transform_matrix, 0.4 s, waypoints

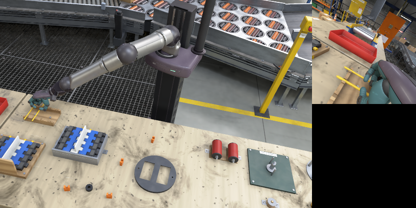R 656 -459 46, 26 -17 -95, 31 -92 25, 6, tips 17 32 106, 18 62 108, 6 44 74, -10 40 66, -21 39 59. Base. Camera 1389 470 1163, -68 -25 -68, -44 89 11
matrix: 0.915 0.305 0.263 0.656 0.355 -0.919 -0.171 -0.459 0.189 0.250 -0.950 0.046; gripper: 0.006; thumb: 0.017 0.032 0.106; index: 0.018 0.062 0.108; middle: 0.006 0.044 0.074; ring: -0.010 0.040 0.066; little: -0.021 0.039 0.059
base: 0.000 0.000 0.000

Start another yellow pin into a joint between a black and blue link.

matrix: 0.918 0.296 0.264 0.656 0.349 -0.920 -0.180 -0.459 0.189 0.257 -0.948 0.026; gripper: 0.001; thumb: 0.017 0.036 0.106; index: 0.019 0.052 0.108; little: -0.021 0.040 0.059
